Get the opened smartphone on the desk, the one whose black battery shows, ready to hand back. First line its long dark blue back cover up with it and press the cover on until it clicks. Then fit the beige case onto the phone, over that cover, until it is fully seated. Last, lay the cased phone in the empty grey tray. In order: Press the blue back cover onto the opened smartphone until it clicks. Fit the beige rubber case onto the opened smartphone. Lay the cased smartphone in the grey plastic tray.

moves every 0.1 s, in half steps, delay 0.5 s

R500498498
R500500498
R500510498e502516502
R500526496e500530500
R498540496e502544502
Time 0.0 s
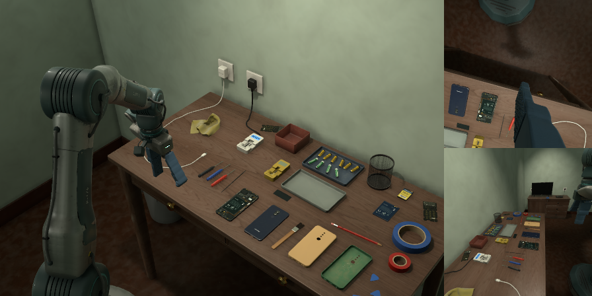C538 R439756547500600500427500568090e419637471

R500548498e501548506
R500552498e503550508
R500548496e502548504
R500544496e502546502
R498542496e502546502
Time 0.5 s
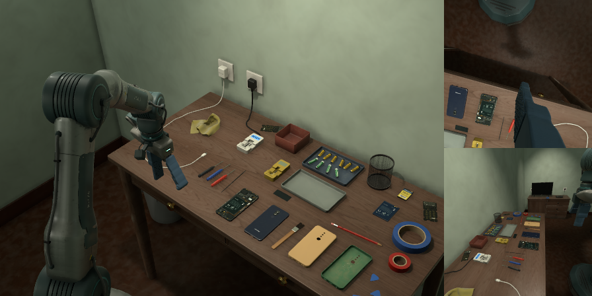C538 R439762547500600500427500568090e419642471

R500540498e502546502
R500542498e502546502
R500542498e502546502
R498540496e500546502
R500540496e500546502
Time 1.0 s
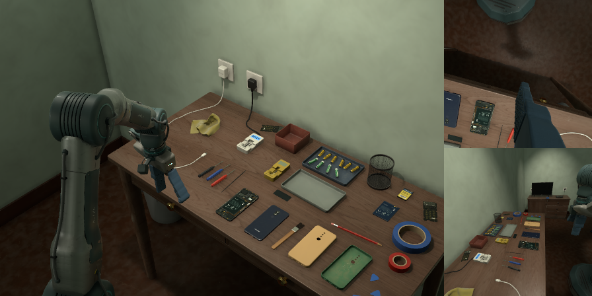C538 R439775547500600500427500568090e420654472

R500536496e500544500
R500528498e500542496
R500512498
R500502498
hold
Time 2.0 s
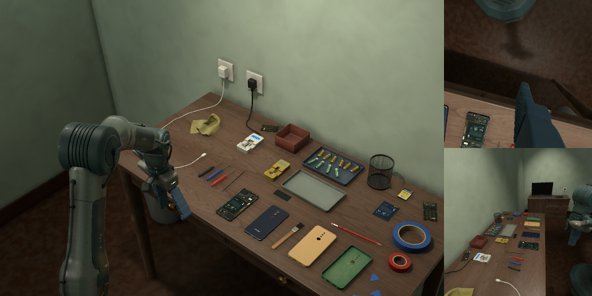C538 R439790547500600500427500568090e419671471

R575516529509500493500
R594522537511500489500
R602522542512500487500
R606524545512500487500
R607526545514500487500
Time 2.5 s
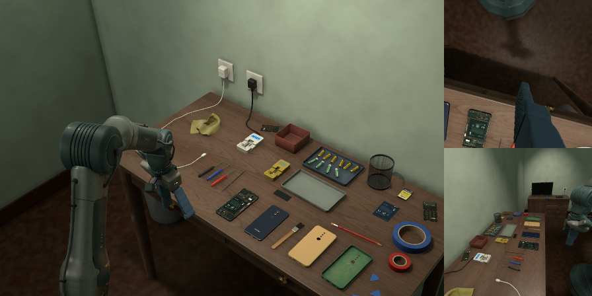C538 R444791549502600503427500568084e421672473

R608524543514500487500
R608524543514500487500
R607524545514500487500
R606524545514500486500
R598522540514500487500
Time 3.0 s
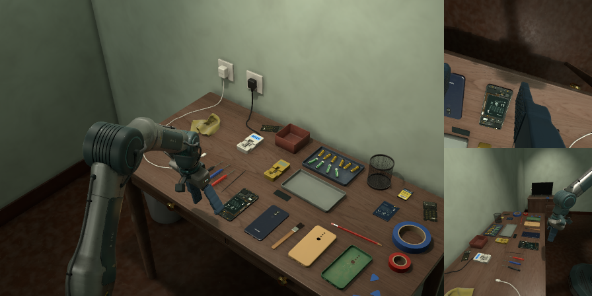C538 R470798560511599512427500568084e432680481

R587518534513500489500
R565512526509500491500
R542506517507500493500
R519502508
hold
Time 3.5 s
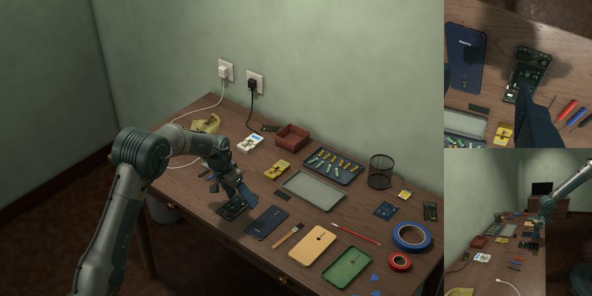C538 R499805573521595523427500568084e444691488

hold
hold
hold
hold
R498494496
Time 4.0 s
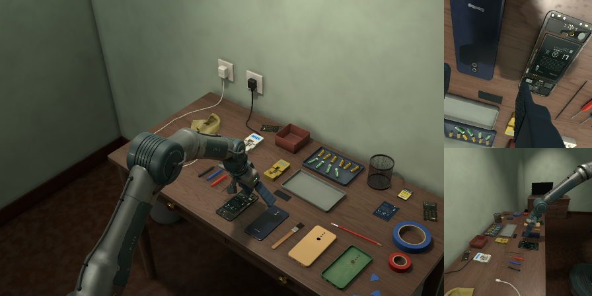C538 R507807576524593526427500568084e449696490

hold
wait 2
R514502504502500498500
R533508512504500496500
R560516521505502493500
R579520527507502491500
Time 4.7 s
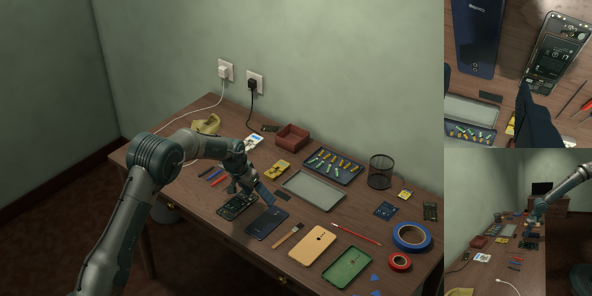C538 R506807576524593526427500568084e448695490

R589524531509500489500
R591524531511500489500
R583526530509500489500
R570526524507500491500
R547528516505500493500
R525524507
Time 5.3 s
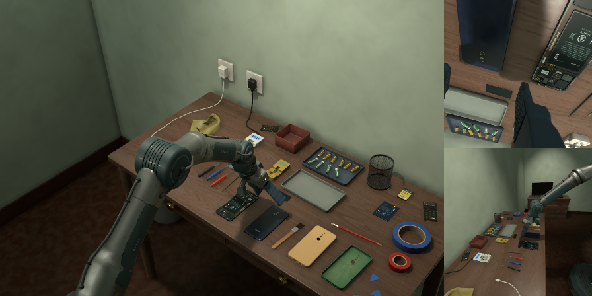C538 R520811581529591530427501568084e456705494

R508516501
R500508500502500498500
R492504501
R483504506
R468504512
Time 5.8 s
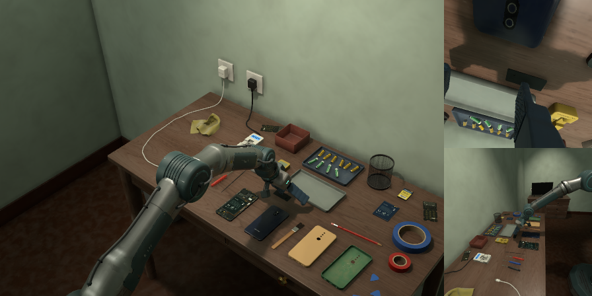C538 R537818587535587535427502568084e463719497

R455504519
R443504525
R438504529
R434504529
R436504527
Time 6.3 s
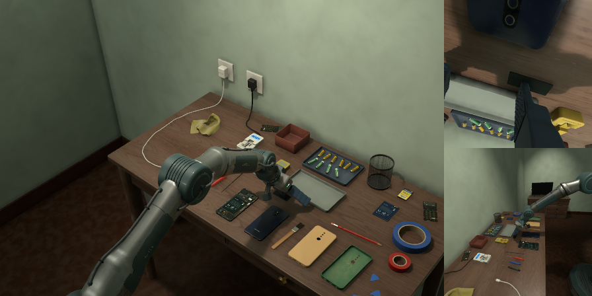C538 R535820589536586536427502569084e462719498

R443504523
R455504519
R466504512
R481504508
R490504501
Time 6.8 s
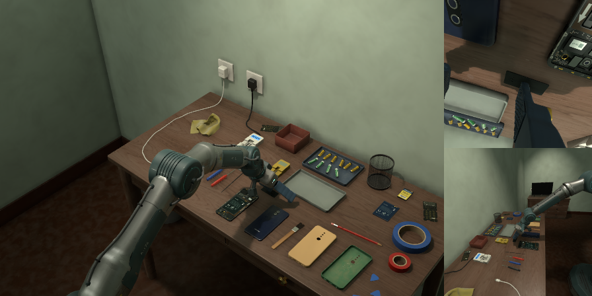C538 R521820596536586536427502568084e455717502

hold
hold
hold
R496500498
R496494496
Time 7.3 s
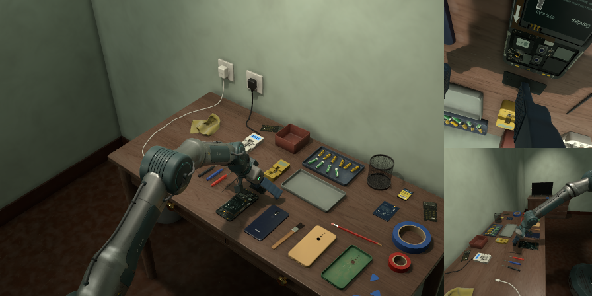C538 R515820599536586535427502569084e451716504

R497482490
R499468478
R495458453500500504500
R492462429499500510500
R489472404498500516500
R487484390498500520500
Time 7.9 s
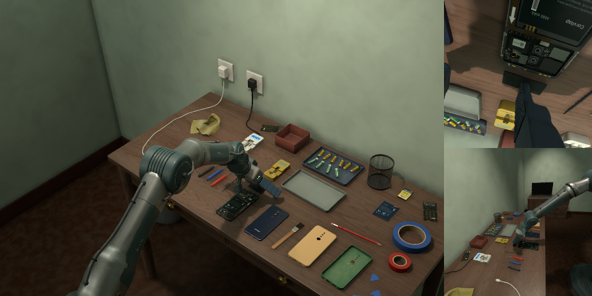C538 R514819598536587535427502568084e451715503

R485488385497500524500
R487490392497502524500
R490492416496502518500
R493494443497500512500
R495496471
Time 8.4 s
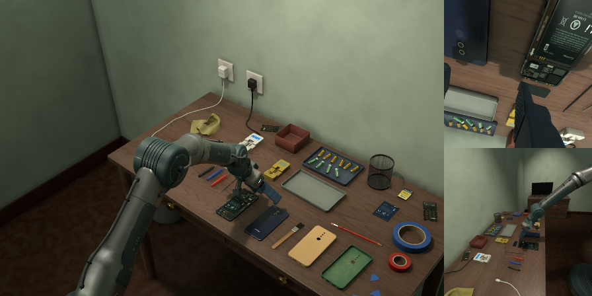C538 R512812580528590535427496568084e451699491

hold
hold
hold
R502506500500500502500
R504516504
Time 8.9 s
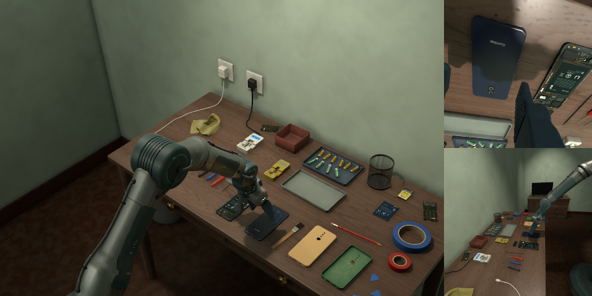C538 R510810561516593533429488569084e453690481

R507530507
R509538509
R509538507500498500500
R505534505
R502520502500500500500
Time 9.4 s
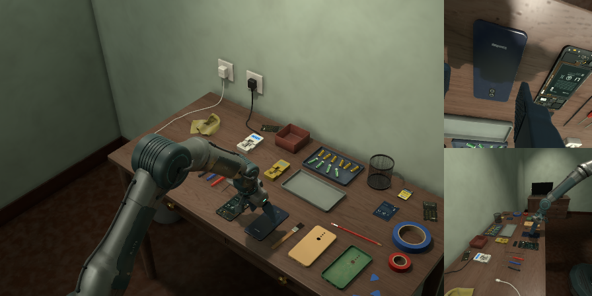C538 R510812562515593533429487569084e454692482

R500510500
hold
hold
R500504498500500500480
hold
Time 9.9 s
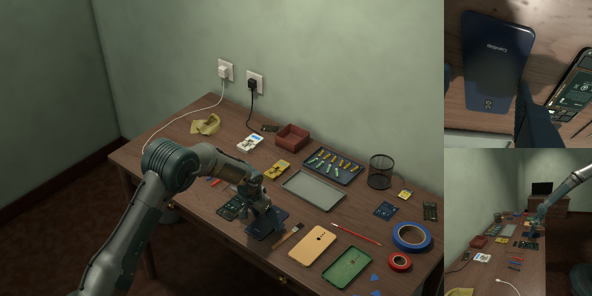C538 R512821564515593532428487568084e458698486

hold
hold
R498504500
hold
hold
R498494500500500500490
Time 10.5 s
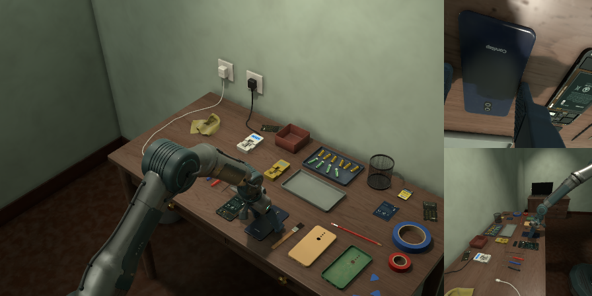C538 R512821564514594532428487568072e458698486

R496486502
R485472508
R474462515500502500500
R468466518
R470480517
R483490510
hold
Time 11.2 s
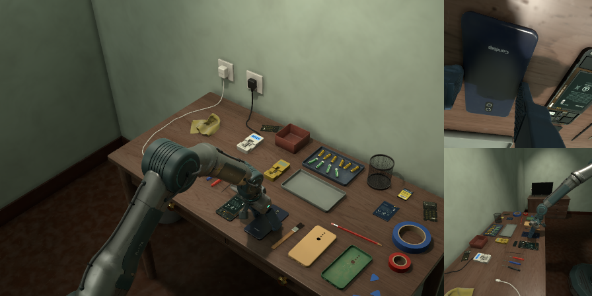C538 R511819565514594532428487569072e456697486

hold
hold
R489498509
R475498521504500500500
R455500539506498503500
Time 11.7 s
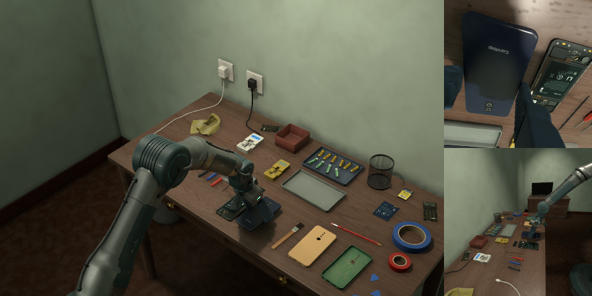C538 R506814568515594532429488569072e453695487

R442502552510498503500
R435504557510498501500
R442506552510498501500
R460506536
R478506520
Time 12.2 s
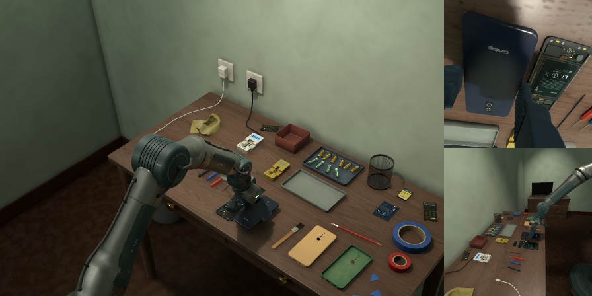C538 R503815571514593533429486569072e451695488

R489506507
R496506502
hold
R502498500
R502498502
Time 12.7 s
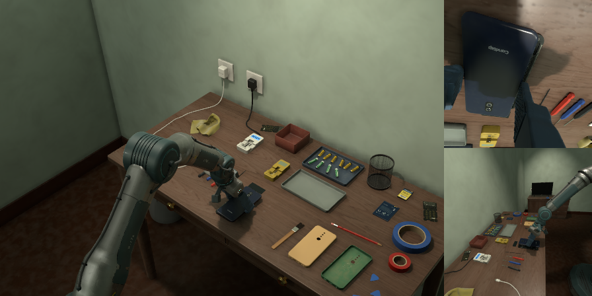C538 R489817584512591539428481567072e446698494

R499498506
R499498506
R499498506498500500500
R499500506496500498500
R499502506496500498500
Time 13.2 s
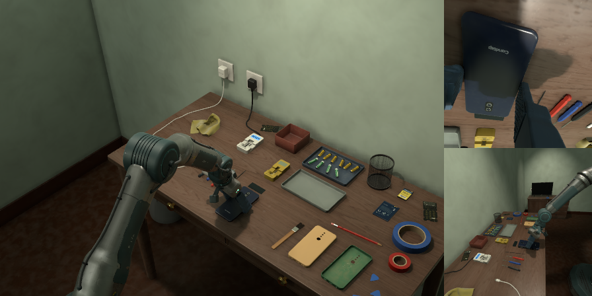C538 R489818585512591539428481567072e446699495

R500502504496500498500
R500502502496500498500
R500502502494500497500
hold
R500500500496500500500
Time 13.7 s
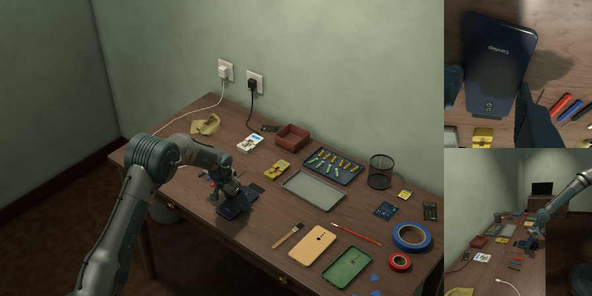C538 R488819587513592537428483567072e445700496

hold
hold
hold
R500500498
R500502498
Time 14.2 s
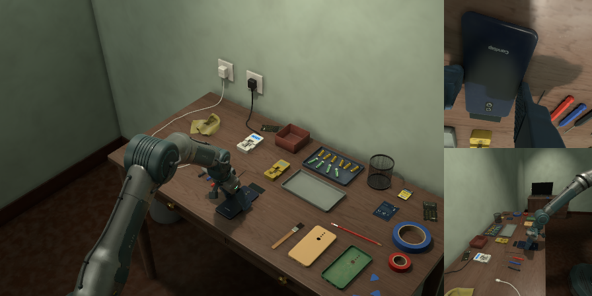C538 R488820588514593534428487568072e445702498

R500506498
R500508498
R498512498
R498516498
hold
hold
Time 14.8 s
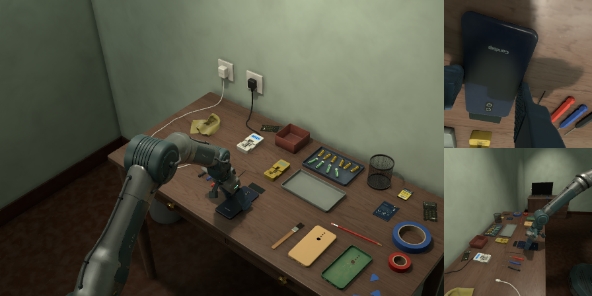C538 R488820588515593532428488568072e445703498

R500504498
R502494500
R509476509
R518460522
R525460529
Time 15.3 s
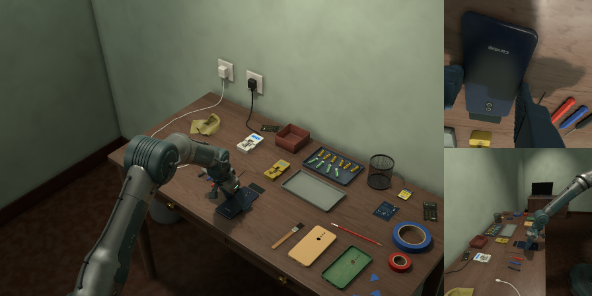C538 R488820588515593533428488568072e445703499

R523476529502500498500
R516490518
hold
hold
R498494496
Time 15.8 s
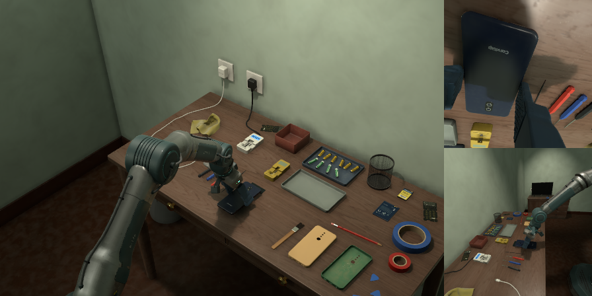C538 R492815592514593533428487568072e446704499

hold
hold
R509494509502500502500
R520496520505498505500
R527506527507498505500
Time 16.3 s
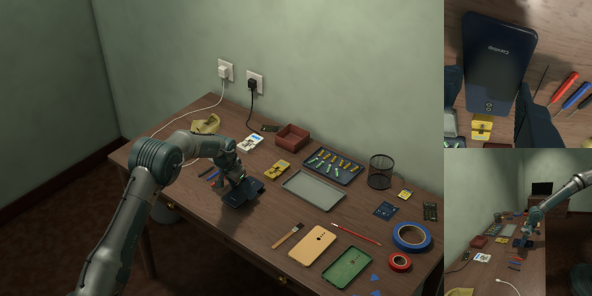C538 R493814594515593534428487568072e446705500

R527516527508498503500
R518518520
R509516509504500500500
R502510500
R500506498502500500518
R498504498500500500500
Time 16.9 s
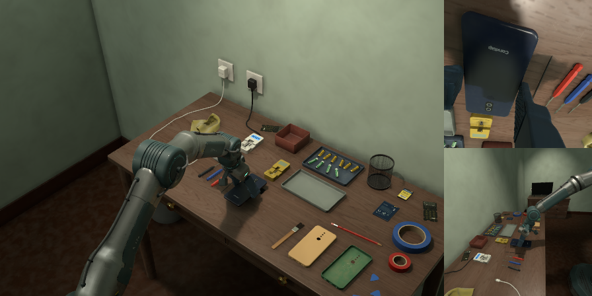C538 R497815599512592537428483567072e450712502

hold
R500498500
R500496498
hold
hold
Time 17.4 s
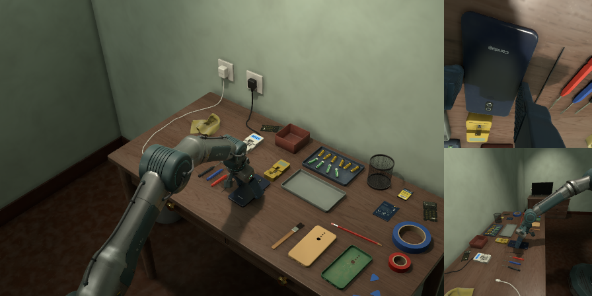C538 R499819601511592538427481566076e451715503

hold
R500490498
R502482498
R510468499
R524460499500500498500
R555464494500500496500
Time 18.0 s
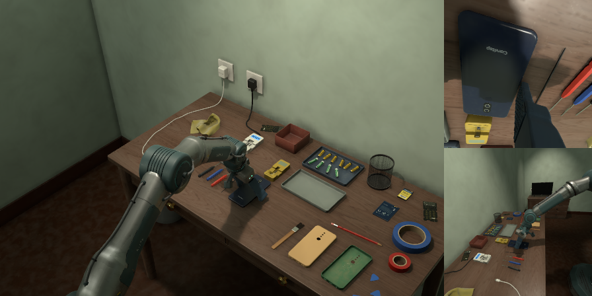C538 R499819601511592538428481566090e451715503

R584478492501500494482
R608492489501500494500
R614498487503500492500
R616500486503500492500
R608500487503500490500
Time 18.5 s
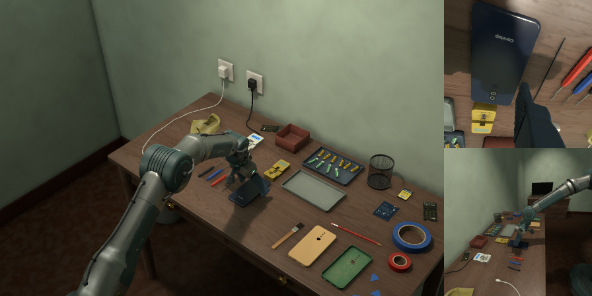C538 R505813602513591539427482566090e453714502

R584500490503500492500
R555498494503500494500
R527496497
hold
hold
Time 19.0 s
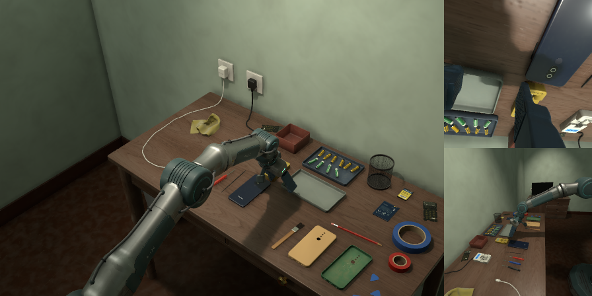C538 R533812599518590539426486566072e466729500

hold
hold
R500504498
R502512498
R504522498502502500500
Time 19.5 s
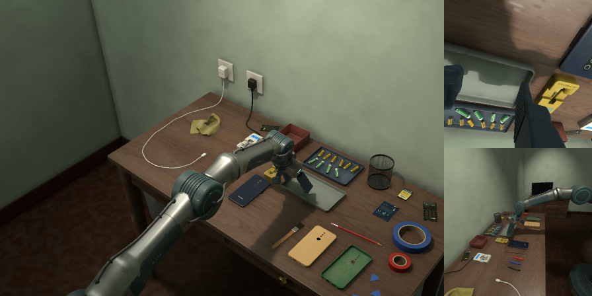C538 R541813598520589540426487566072e469735500

R504526496
R502520496
R498510496
R489502489500498498500
R482498482500494500500
R477494475500488500500
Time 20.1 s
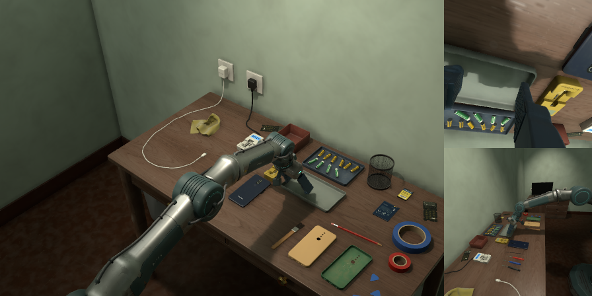C538 R542817599520589541426486566072e470738500

R473498469500484500500
R467498458500478500500
R461496451500472500500
R462496443500468502500
R463498439500466502500
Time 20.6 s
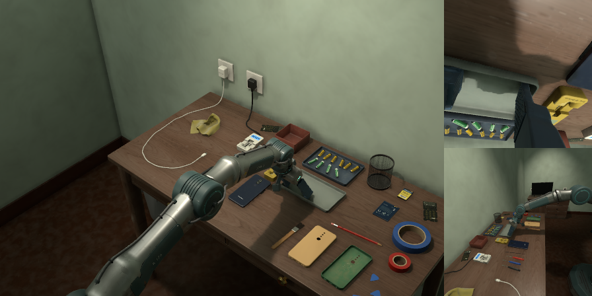C538 R540819597519589541424486564072e469732499

R467498436500466502500
R469496436500466500500
R475496437500466500500
R479498441498468502500
R484498446498474502500
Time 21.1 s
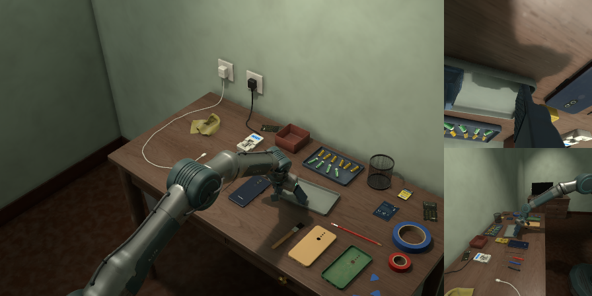C538 R532819585510589545412487545072e469717492

R487498456500478502500
R494498469500484500500
R496498483
R497498494498496500500
hold
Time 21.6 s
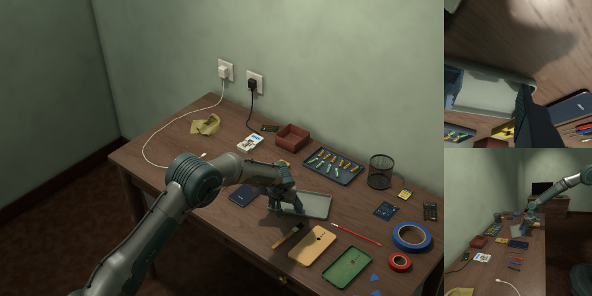C538 R525819570497589546403487518072e470708484

R498498498
hold
hold
R498492500
R500486498500500500518
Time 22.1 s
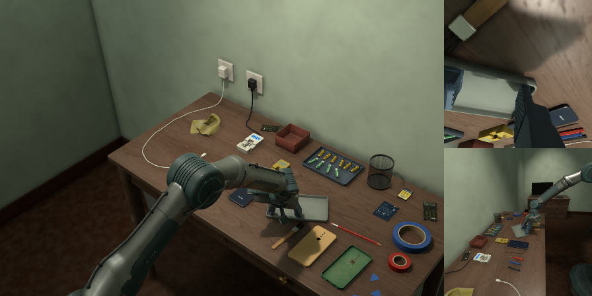C538 R524819565492589545401487509072e471707482

R501474494500502500500
R504466486500504500500
R511464473498512500500
R519470460498520502500
R524480448496530502500
R527490443494536501500
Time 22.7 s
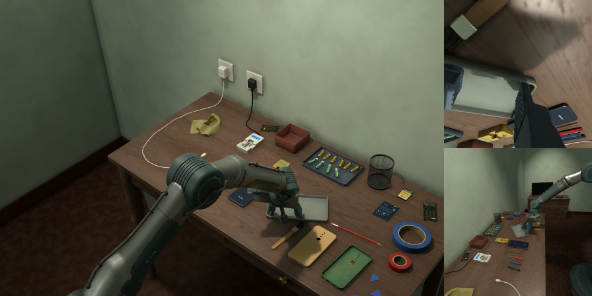C538 R524817564492589545401487509074e471706481

R529494439494538501500
R534496436494540503500
R536496436496540504500
R534498437494540503500
R531498439494538503500
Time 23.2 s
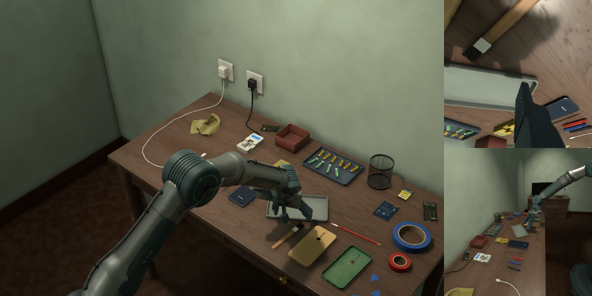C538 R529811555499590544404486526090e469698475

R528496447496534504500
R523496458498524502500
R513496473498516500500
hold
R500498496498502500500
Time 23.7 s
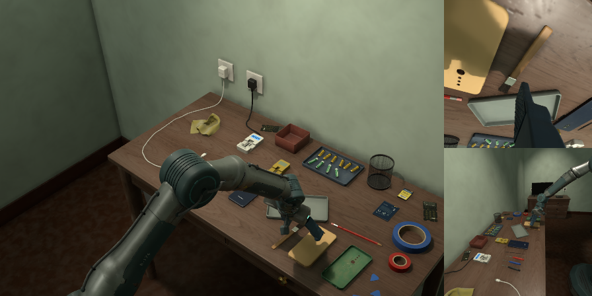C538 R538811540510592538420485558090e470694469

hold
hold
hold
hold
R496496500
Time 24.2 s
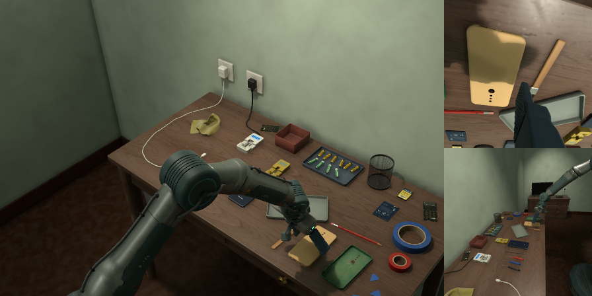C538 R542810532515593534431485571090e470693467

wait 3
R500504504
R503514508500498500500
R507526513500496500500
R509534513500496500500
R507534511500496500500
R503530506
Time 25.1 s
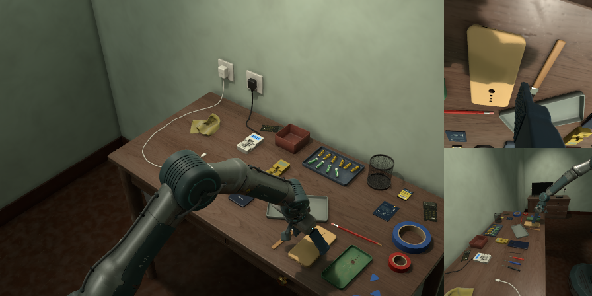C538 R542810532515593534431486570090e470693467

R502518502
R498510500
hold
hold
hold
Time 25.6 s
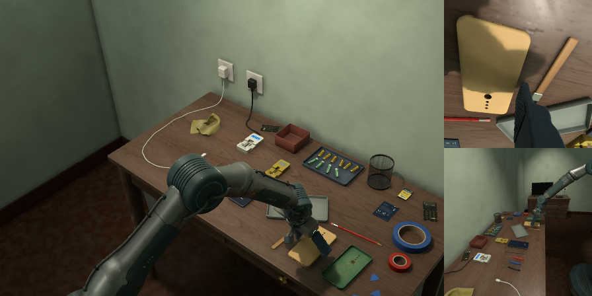C538 R544818535513593534428485568090e474699470

R498498500500500498478
hold
hold
R498496500
hold
hold
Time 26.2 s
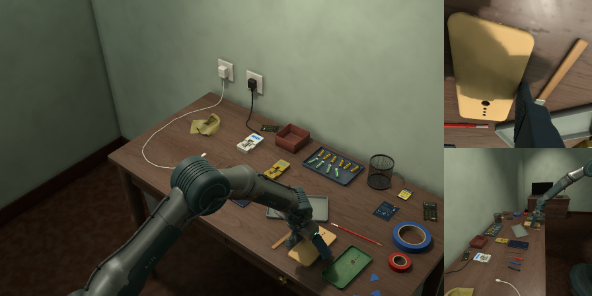C538 R544821535514593534428486568090e475700471

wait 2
R498488500
R496480502
R488468513
R478466530
R463472558
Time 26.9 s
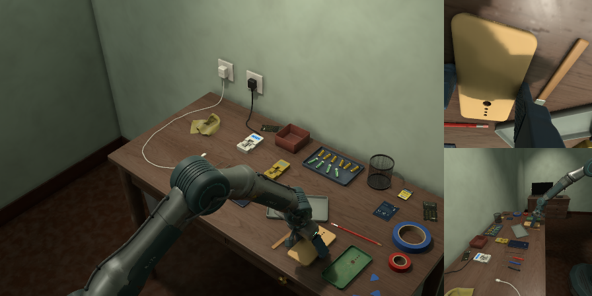C538 R544821535514593534428486568078e475700471

R448482581
R438490595
R436492599
R434494599
R434494599
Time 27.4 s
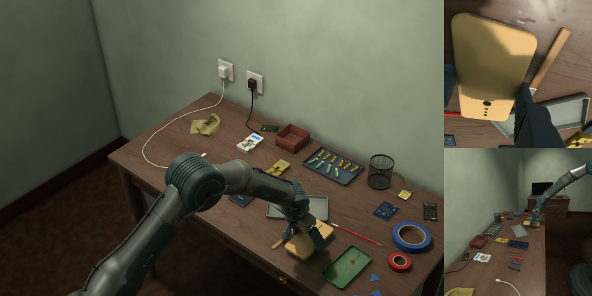C538 R540814541514593534428486568078e471697472

R438494595
R443494588
R456496565
R471496543
R486496518
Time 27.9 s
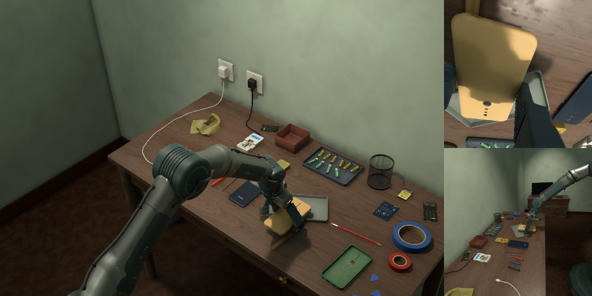C538 R523813569514593534428486568078e462701485

R495496505
hold
hold
hold
hold
